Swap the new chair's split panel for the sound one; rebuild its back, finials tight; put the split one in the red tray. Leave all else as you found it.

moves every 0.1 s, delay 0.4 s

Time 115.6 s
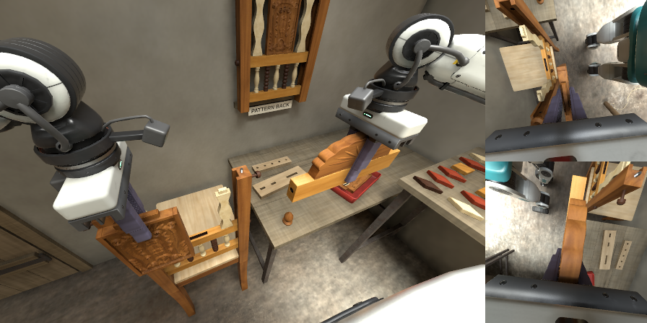C541 R560576326500600500463500593023e622529289 L455580295500600500535500406017e388522258 E480541

R499498500 L500516527
L493516526e506506505
L490516525e505506504
L490516523e505507504
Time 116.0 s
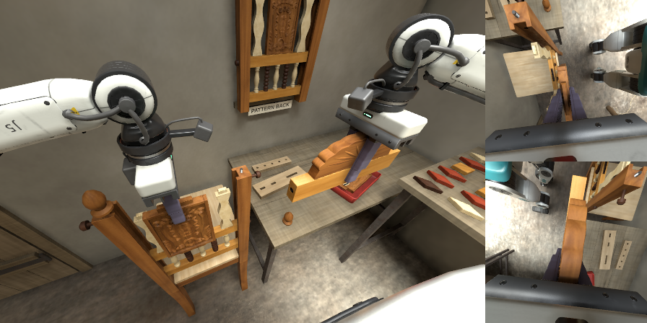C541 R560576326500600500463500593023e622529289 L465588309500600500536500407017e401526270 E480541

L492516517
L495515512
L498515506
L500514501
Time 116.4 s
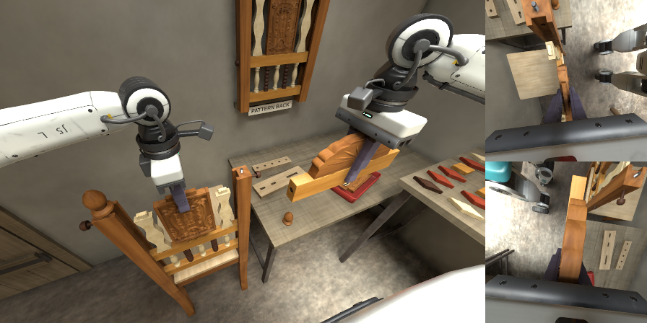C541 R560576326500600500463500593023e622529289 L461595321500600500536500407017e403530273 E480541

L500509499
hold
hold
hold
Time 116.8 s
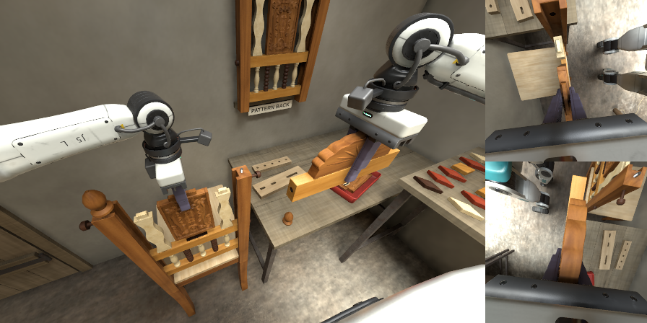C541 R560575326500600500463500593023e622529289 L460602324500600500536500407017e404533273 E480541

L500499500
hold
L500501499
L500503499
L500504500
L500504500
L500504500
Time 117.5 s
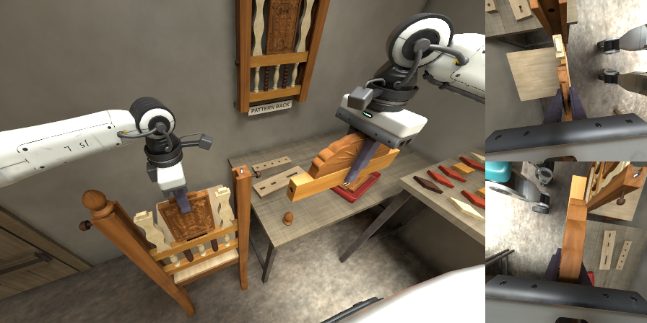C541 R560575326500600500463500593023e622529289 L460603324500600500536500407017e404534273 E480541

L500504500
L500504500
L500504499
L500504499
